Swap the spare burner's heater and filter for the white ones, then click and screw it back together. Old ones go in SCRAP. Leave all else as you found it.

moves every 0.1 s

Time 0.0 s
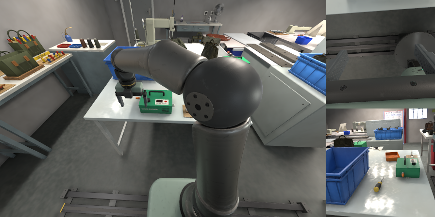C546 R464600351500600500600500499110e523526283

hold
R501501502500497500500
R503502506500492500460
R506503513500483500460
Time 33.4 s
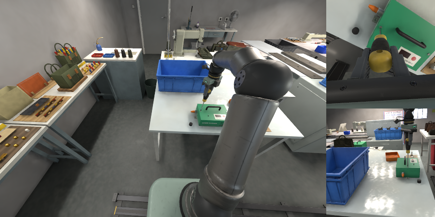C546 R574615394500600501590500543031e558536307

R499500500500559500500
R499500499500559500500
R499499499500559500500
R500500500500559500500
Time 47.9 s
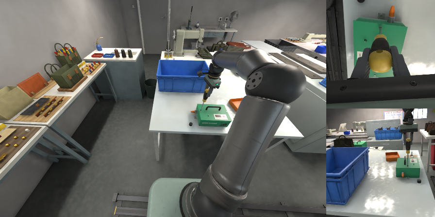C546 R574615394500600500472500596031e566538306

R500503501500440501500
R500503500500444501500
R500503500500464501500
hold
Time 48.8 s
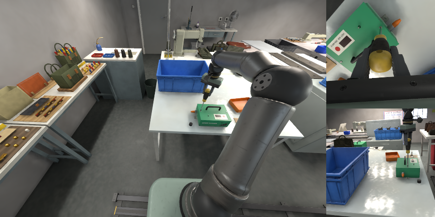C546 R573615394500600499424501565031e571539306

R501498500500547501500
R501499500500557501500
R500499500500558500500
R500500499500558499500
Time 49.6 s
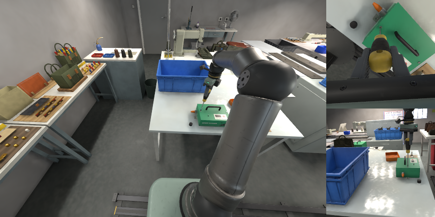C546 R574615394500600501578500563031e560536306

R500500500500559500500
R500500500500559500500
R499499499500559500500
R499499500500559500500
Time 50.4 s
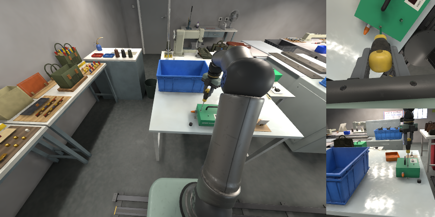C546 R573615394501600500544500410031e551536308

R500500501500559500500
R500500501500559500500e493501503
R500500500500559500500
R500500500500559500500
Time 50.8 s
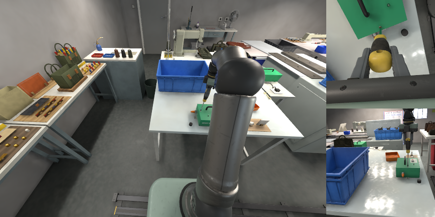C546 R573615394500600500457500410031e547536310

R499501501500555500500
R500503501500534500500
R500504500500508500500
R499504499500477500500
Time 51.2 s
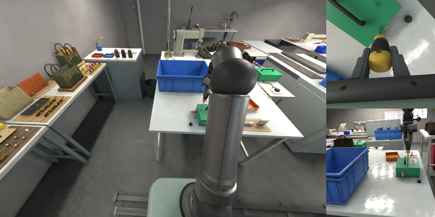C546 R573615394501600500429500430031e544537311

R499504499500453500500
R500503499500442501500
R500503500499440501500
R500503500499439501500
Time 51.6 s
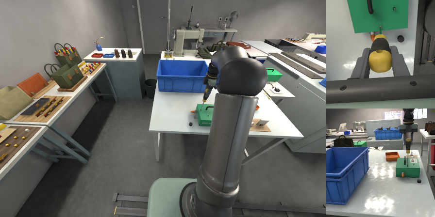C546 R573615394501600500506500400031e548536309

R500503499500440501500
R501503499500440501500
R500503500499439500500
R500503500499440500500
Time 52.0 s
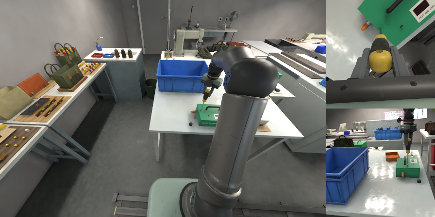C546 R573615394501600501582499443031e552536308

R501503500500440501500
R501503500500440501500
R500503500500439500500
R500503500500440500500
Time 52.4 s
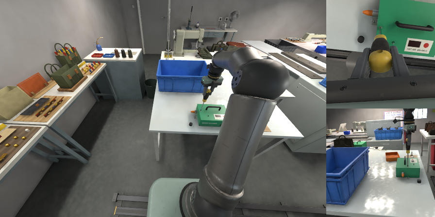C546 R574615394500600501596499528031e557536307

R500503501499440500500
R500503501499440500500e516504499
R500503501500440500500
R501503500500439501500
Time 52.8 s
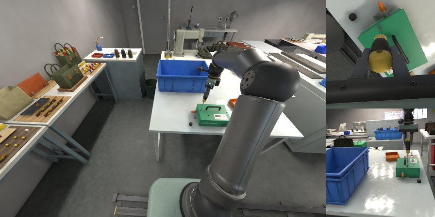C546 R574615394500600501548499588031e563537306

R500503501500439501500
R500503501500440500500
R500503501500440500500
R500503500500440501500
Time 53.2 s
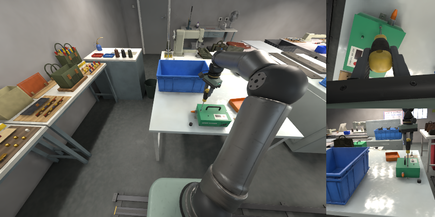C546 R574615394500600500451500587031e568538306

R500503500500444501500
R499503500500464500500
hold
hold
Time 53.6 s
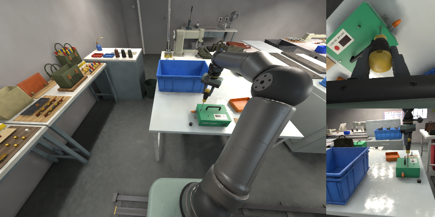C546 R573615394500600500420501560031e571539306

R500503500500499501500
hold
hold
R500500500
R500498500500504501500
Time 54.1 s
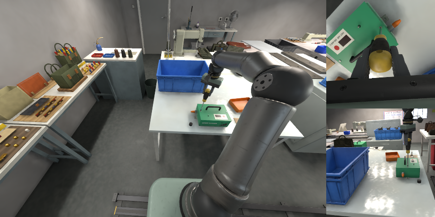C546 R573615394500600500420500560031e571539306

R500498500500524501500
R500498500500546500500
R500499500500557500500
R500500500500559500500
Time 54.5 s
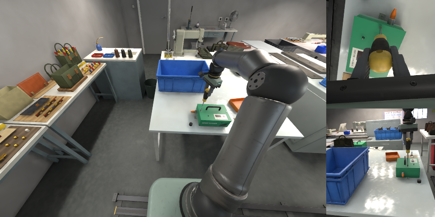C546 R574615394499600500477500597031e567538306

R500500499500559500500
R500500499500559500500
R500500499500558500500
R500499500499558500500
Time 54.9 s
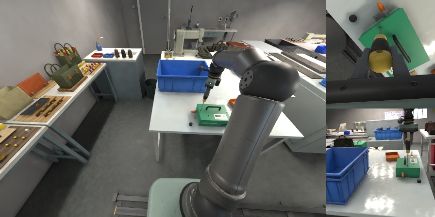C546 R574615394500600501561500579031e562536306

R500499500500559500500
R500500499500559500500
R500500499500559500500
R500500500500559500500
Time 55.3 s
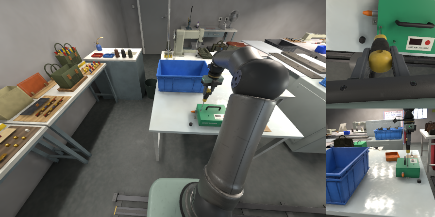C546 R574615394500600501599500512031e557536307

R499500500500559500500
R499499500500559500500
R499500500500559500500
R499500500500559500500
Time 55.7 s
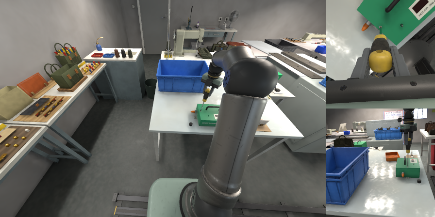C546 R573615394501600500563500422031e552536308

R499500500500559500500
R499500501500558500500e494501503
R500500501500558500500
R500500501500559501500
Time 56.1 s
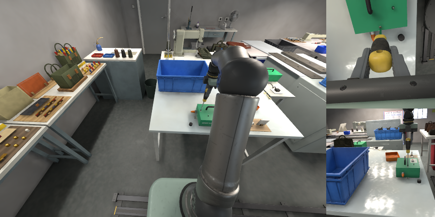C546 R573615394501600500479500402031e548536309

R500500500500559500500
R500501500500555500500
R500503500500534500500
R499504500500507500500
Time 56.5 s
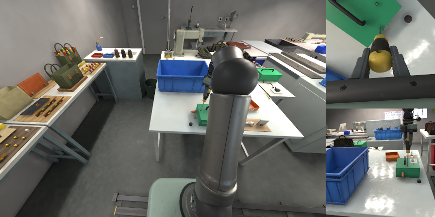C546 R573615394501600500425500433031e545537311

R499504500500477500500
R500504499500453501500
R500503499500442501500
R500503499500440501500
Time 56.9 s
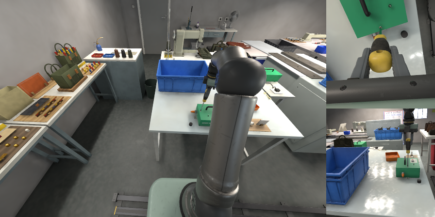C546 R573615394501600501484501401031e547536309

R500503500499440501500
R500503500499439501500
R500503500500439500500
R500503499500440500500
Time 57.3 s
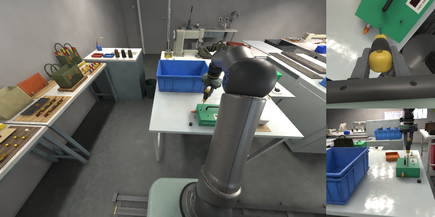C546 R573615394501600501568500426031e552536308

R501503500499440501500
R501503500499440501500
R501503500500440500500
R500503500500440500500
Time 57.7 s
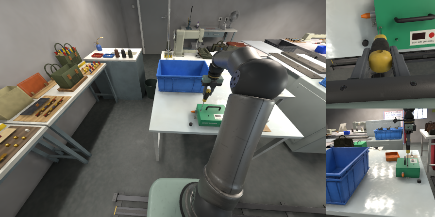C546 R574615394500600501600500507031e556536307

R500503501500440500500
R501503501500440500500
R501503501500439500500
R500503501500440500500
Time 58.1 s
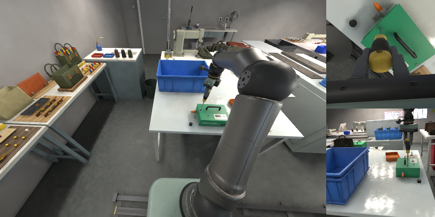C546 R574615394500600501557500582031e561536306

R500503501500440500500e516504499
R500503501500439500500
R500503501500439501500
R500503500500440501500
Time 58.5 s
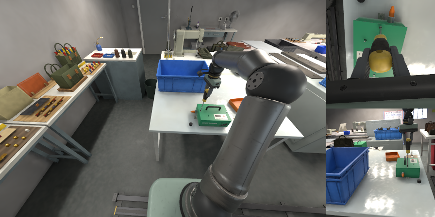C546 R574615394500600500471500596031e567538306

R500503500500440501500
R499503500500444500500
R499503500500465500500
R500503500500487501500
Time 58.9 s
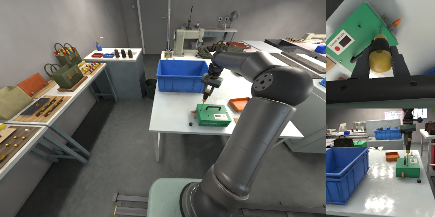C546 R573615394500600500420500560031e571539306

R500503500500497501500
hold
R500502500
R500497500
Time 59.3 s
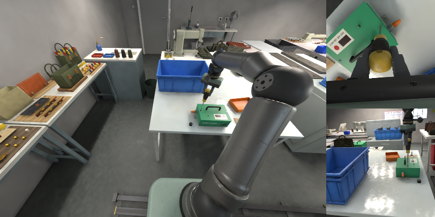C546 R573615394500600500420500559031e571539306

R500493500500503501500
R503492500500523500500
R507494500500546500500
R511497500500556500500
